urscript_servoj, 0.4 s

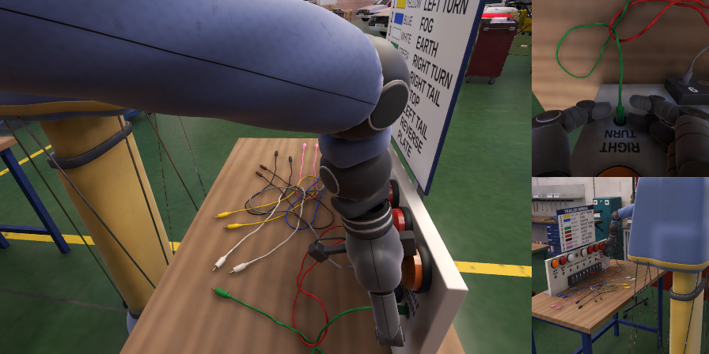R joints 86 68 -108 104 -56 -17 36, 745 -517 124, 29 -1 -96, 6 100 0, 23, tips 0 -24 159, 15 22 160, -15 20 159. Torso joints 895. Base. Camera 624 -799 538, -16 83 -53, 99 16 -6
servoj([1.5073, 1.1816, -1.8771, 1.8144, -0.9833, -0.2934, 0.6332])
rq_move(217)
set_thumb([0.000, -0.024, 0.159])
set_index([0.015, 0.022, 0.160])
set_middle([-0.015, 0.020, 0.159])
set_torso([0.895])
set_base([0.000, 0.000, 0.0000])

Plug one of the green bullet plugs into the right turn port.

servoj([1.5216, 1.2050, -1.8665, 1.8563, -1.0212, -0.2978, 0.6575])
rq_move(216)
set_thumb([0.000, -0.023, 0.159])
set_index([0.015, 0.021, 0.160])
set_middle([-0.015, 0.024, 0.160])
set_base([0.000, 0.000, -0.0001])
